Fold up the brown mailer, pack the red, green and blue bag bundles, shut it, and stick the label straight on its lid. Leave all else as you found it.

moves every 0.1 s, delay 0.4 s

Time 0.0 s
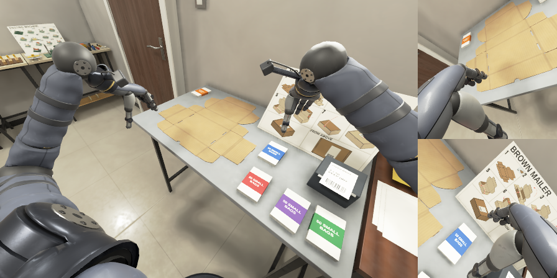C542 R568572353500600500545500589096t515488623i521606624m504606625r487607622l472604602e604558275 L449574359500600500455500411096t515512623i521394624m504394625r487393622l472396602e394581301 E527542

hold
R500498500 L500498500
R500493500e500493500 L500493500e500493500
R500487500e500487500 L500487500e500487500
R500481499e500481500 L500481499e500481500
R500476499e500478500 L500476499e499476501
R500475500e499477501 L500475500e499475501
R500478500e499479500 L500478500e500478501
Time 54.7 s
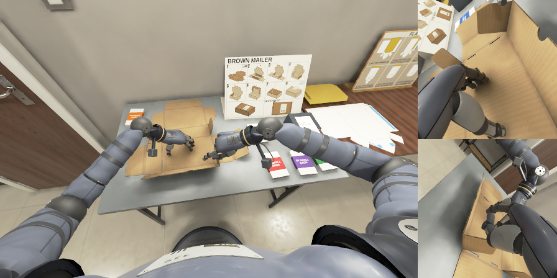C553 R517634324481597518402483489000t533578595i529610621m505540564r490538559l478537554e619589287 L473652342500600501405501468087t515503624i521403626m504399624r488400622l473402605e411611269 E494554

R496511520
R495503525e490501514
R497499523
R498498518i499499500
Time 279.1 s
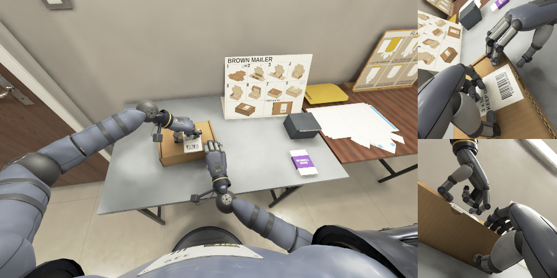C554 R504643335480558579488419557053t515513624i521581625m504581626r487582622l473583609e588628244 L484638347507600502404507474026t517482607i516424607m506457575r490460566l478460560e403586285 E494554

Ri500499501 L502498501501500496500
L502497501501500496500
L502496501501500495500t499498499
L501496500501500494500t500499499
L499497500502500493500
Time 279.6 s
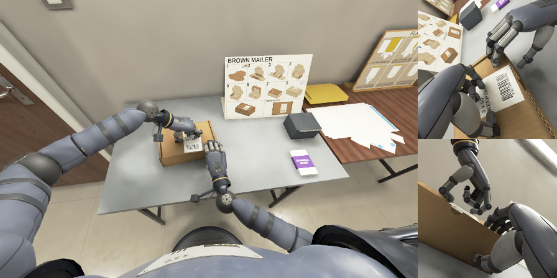C554 R504643335480558579488419557053t515513624i521581625m504581625r487582622l473583609e588628244 L484638347508600502404508474027t516483607i516424607m506457575r490460566l478460560e403586285 E494554

L499496500502500493500
L500496500501500494500t500501500
L501497501501500495500
L502498501501500496500
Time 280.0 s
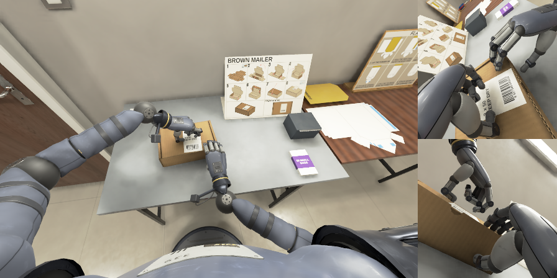C554 R504643335480558579488419557053t515513624i521581626m504581625r487582622l473583609e587628244 L485637347515599504405515474025t516481606i516424607m506457575r490460566l478460560e401588283 E494554

Ri500499499 L503499501
L504500501
Rm501495498 L505500502
L504500502
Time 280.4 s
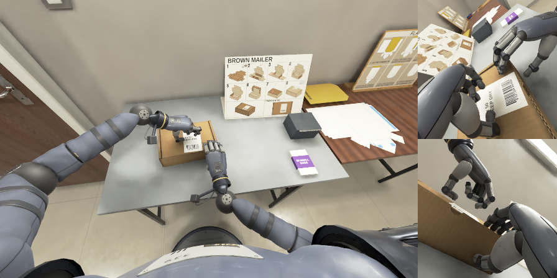C554 R504643335480558579488419557053t515513624i521581626m504581625r487582622l473583609e588628244 L485635347523597506406524475026t516482606i516424607m506457575r490460566l478460560e400590281 E494554

L503500501
hold
Rm500494500 L500500500
hold
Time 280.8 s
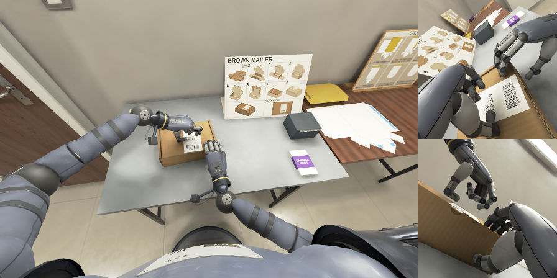C554 R504643335480558579488419557053t515513624i521581625m504581625r487582622l473583609e588628244 L487635348525597507407526475026t516482606i516424607m506457575r490460566l478460560e401590281 E494554

Ri500499501
hold
hold
Ri500498500 L499500501
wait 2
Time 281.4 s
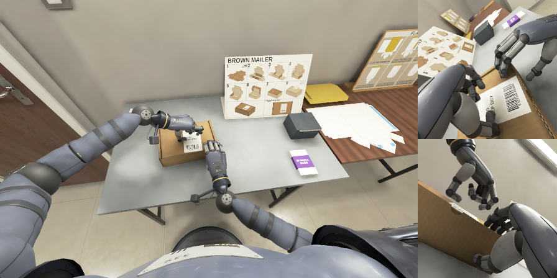C554 R504643335480558579488419557054t515513624i521581625m504581625r487582622l473583609e588628244 L488635348525597507407526475026t516482606i516424607m506457575r490460566l478460560e402590281 E494554

hold
R499499500m500494500
R497495499
R491493498
R484493496i500501500e488502503 L500500500
R475495494m500503500
R470499493m500505500
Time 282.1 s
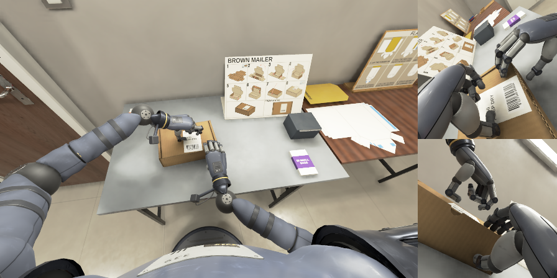C554 R504642334480559578488419557052t515513624i521580626m504579625r487582622l472583609e588628243 L487635348525597507407526475026t516482606i516424607m506457575r490460566l478460560e402590281 E494554

R471502493m500505500 L500501501499497502500
R477504494 L501501502499494504500
R487505496 L502503501499493505500
R495506498 L502506501499493504500
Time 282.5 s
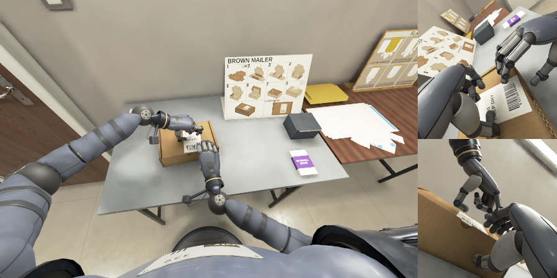C554 R496640332480559578488419558051t515513624i521580626m504577625r487582622l473583609e583630244 L487635348525597507407526475026t516482606i516424607m506457575r490460566l478460560e402590281 E494554

R499506500 L501507501499494503500
R500505500 L502506501499495503500
L507504502
L513503503t501500500
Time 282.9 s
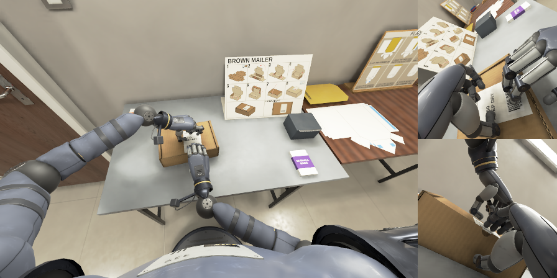C554 R488642330480559578488419558053t515513624i521581626m504581625r487582622l473583609e574631243 L488636349519598507408521467026t516482606i516424607m506457575r490460566l478460560e402589282 E494554

Rm500498500 L518502503
L522502504t502500500e514500511
L522502504
Ri500498499m500497500 L520502504
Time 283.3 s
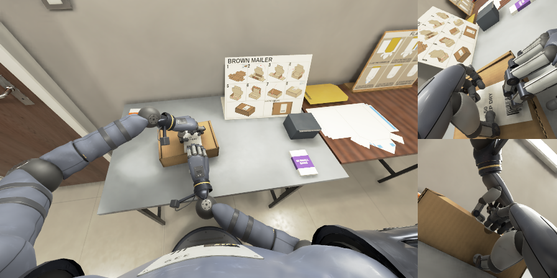C554 R488643330480559578488419557055t515513624i521582626m504583625r487582622l473583609e574632244 L489638350516599507409517462026t516482606i516424607m506457575r490460566l478460560e403589283 E494554

L513502506
Ri500497500 L507502510
Rm500496500 L501502515
L497502519
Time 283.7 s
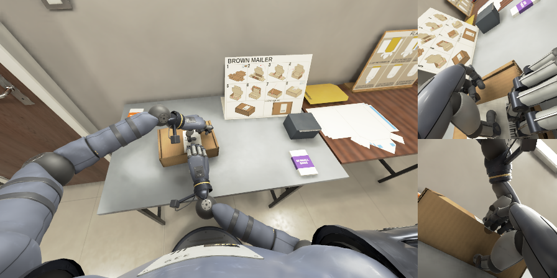C554 R488643330480558579488419557055t515513624i521582626m504583625r487582622l473583609e574632244 L498638351516599507409517462026t517482606i516424607m506457575r490460566l478460560e408589288 E494554

L494502518t499500501
R500503501m500496500 L492502514
L486502507t498500501
L480502501t497501501
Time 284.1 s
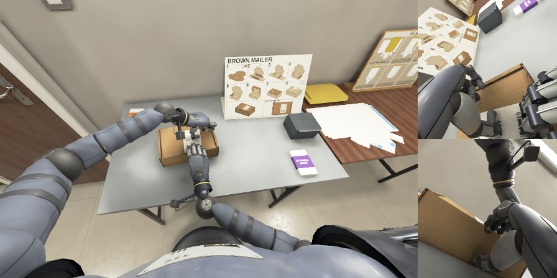C554 R488643330480558579488419557054t515513624i521582625m504582625r487582622l473583609e574632244 L500638356516599507409517462026t518482606i516424607m506457575r490460566l478460560e413589291 E494554

Rm500495499 L477502497
L478502496t498502501
Ri500497500 L480502497
L483501498
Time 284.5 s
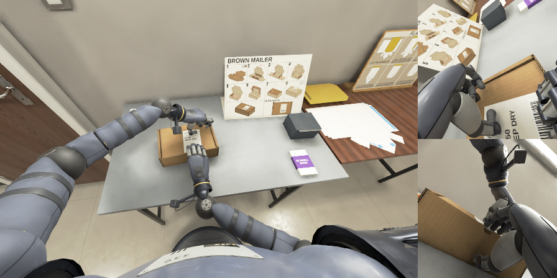C554 R487643330479558579488419557054t515513624i521581625m504582626r487582622l473583609e573632244 L496638360515599507409517461025t517480606i516424607m506457575r490460566l478460560e414589292 E494554

L487496498t500503500
L492491499
Rm501495500 L496491500t501501500
Lt501499500
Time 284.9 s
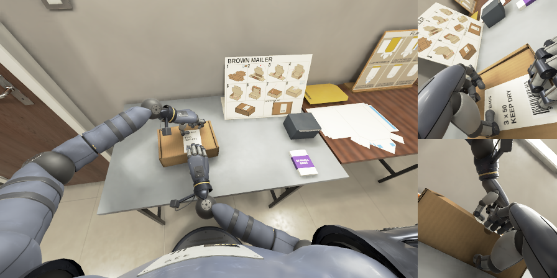C554 R488643330479558579488419557054t515513624i521581625m504582625r487582622l473583609e574632244 L488637359516599507409517462025t515480607i516424607m506457575r490460566l478460560e408589288 E494554

hold
Rm500495499
R500503500499500500500
R500503500498500504500m500494499
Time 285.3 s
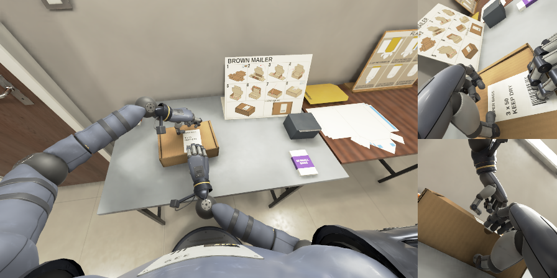C554 R488643330480558579488419557054t515513624i521581625m504582625r487582622l473583609e574632244 L485635358516599507409517462027t516483607i516424607m506457575r490460566l478460560e405587286 E494554

R499503500497500507500
R499503500497500508500
R499503500497500507500i500499500
R499504500
R499504500
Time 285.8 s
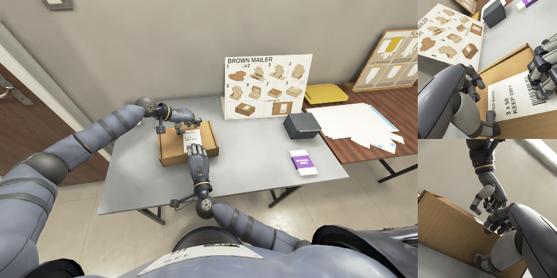C554 R488643330477558578492419558053t515513624i521580625m504582625r487582622l473583609e574632244 L485635358516599507409517462026t516482607i516424607m506457575r490460566l478460560e405587286 E494554

Ri500501500
hold
R500503500499499500500t500496500i500505500m500497499r501503499l500504500 L499499500t499504502i499496503e498496501
R502496497500499495500t500487500i500513500m500507500r501511500l500511498 L496490500t499509510i499488515
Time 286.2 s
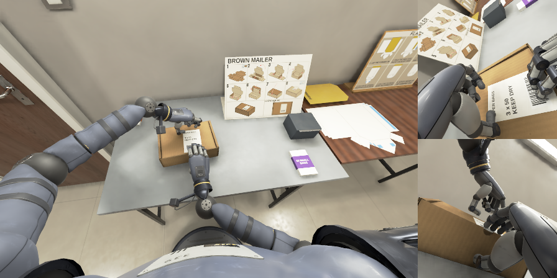C554 R487642330473557577498419559053t515513624i521580625m504582625r487582622l473583609e573632243 L485635358516599507409517462026t516482607i516424607m506457575r490460566l478460560e405587286 E494554

R505486495501500491500t500482500i500516500m500515500r501519499l500515496 L493481499t499515516i499483517
R511476494501500491500i500514500m500518500r500514500 L490476497t498518514i500482512
R517473493501500495500m500511500e517497496 L486476494t500515508i500489504
R522471494501500498500 L476479488t502507502
R527471496 L465482483t501503500
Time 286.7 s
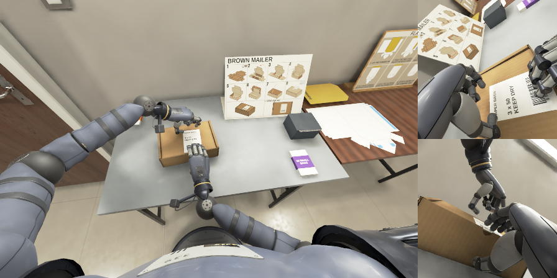C554 R488641329476558577494419559067t515505625i521589626m504585625r488589622l472591608e574631243 L484632358516599507409517462037t516488613i515415618m506457575r490460566l478460560e404586286 E494554

R533474499 L459484480
R538478503 L459484479t499502500
R542481506 L460485479e472486471
R541483506 L460485479e474484471
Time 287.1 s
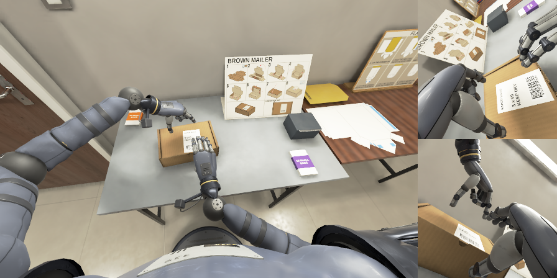C554 R495630327480559578488419558090t515494624i521599626m504599625r488600621l472599605e580630240 L476623354516599507409517462060t516504625i515400625m506457575r490460566l478460560e398582283 E494554

R526489504 L459484480
L462486480
L475491487
hold
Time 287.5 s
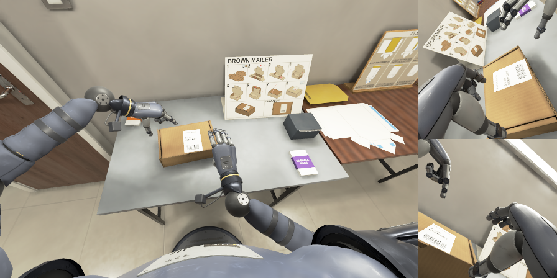C554 R512620328479559578488419558090t515494624i521599626m504599625r488600621l472599605e594626240 L458616345516598507409517462062t515506624i515401625m506457575r490460566l478460560e385577271 E494554

hold
hold
hold
hold
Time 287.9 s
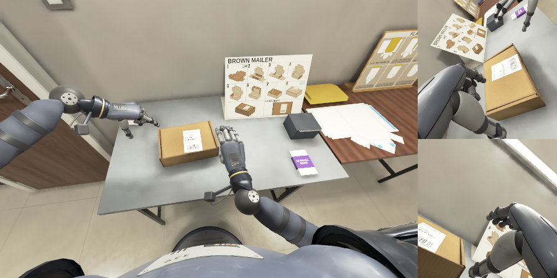C554 R516618329480559578488419558090t515494624i521599626m504599625r488600621l472599605e601623241 L446611339516598507409518462062t515506624i515401625m506457575r490460566l478460560e378572260 E494554

hold
hold
hold
hold
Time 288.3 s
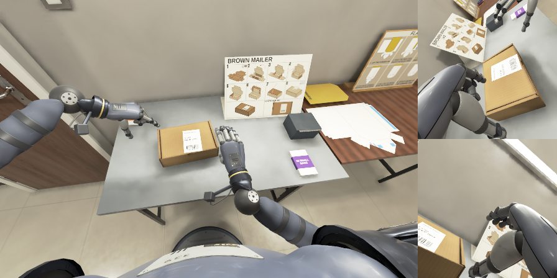C554 R516619329480559578488419558090t515494624i521599626m504599625r488600621l472599605e600623240 L446611339516599507409517462062t515506624i515401625m506457575r490460566l478460560e377572260 E494554

R500500499
hold
hold
hold
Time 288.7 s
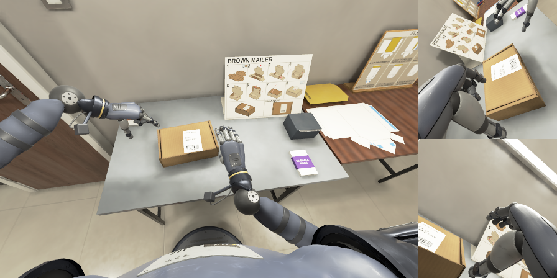C554 R516619329480559578488419558090t515494624i521599626m504599625r488600621l472599605e600623240 L446611339516599507409517462062t515506624i515401625m506457575r490460566l478460560e377572260 E494554

hold
hold
hold
hold
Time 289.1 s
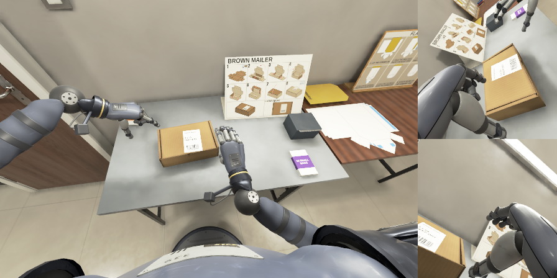C554 R516619329480559578488419558090t515494624i521599626m504599625r488600621l472599605e600623240 L446611339516599507409517462062t515506624i515401625m506457575r490460566l478460560e377572260 E494554

hold
hold
hold
hold
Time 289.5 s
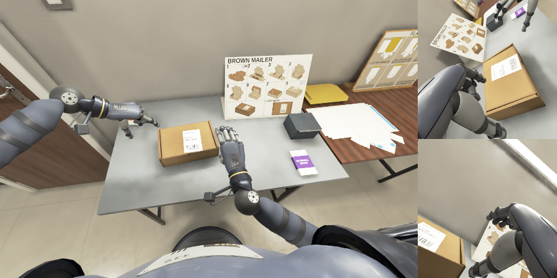C554 R516619329480559578488419558090t515494624i521599626m504599625r488600621l472599605e600623240 L446611339516599507409517462062t515506624i515401625m506457575r490460566l478460560e377572260 E494554

done
